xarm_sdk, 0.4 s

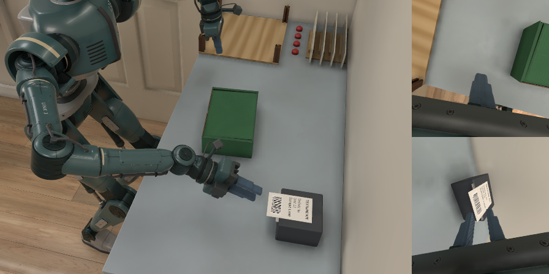R 673 -286 111, 90 12 -42, 42 5 91, 24. L 411 240 148, 19 4 -98, 17 -98 -1, 0. Base. Camera 763 -935 995, -22 65 -72, 95 32 0
right.set_servo_cartesian([673.0, -286.1, 111.5, 114.8, -0.5, 97.4])
right.set_gripper_position(182)
left.set_servo_cartesian([410.7, 240.3, 147.7, -179.7, -11.5, 9.9])
left.set_gripper_position(0)
base.move(0.0, 0.0, 0.0)

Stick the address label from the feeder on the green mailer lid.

right.set_servo_cartesian([698.4, -282.0, 86.7, 114.8, -0.5, 97.9])
left.set_servo_cartesian([410.8, 240.2, 147.8, -179.7, -11.5, 9.9])
left.set_gripper_position(1)
base.move(0.0, 0.1, 0.0)
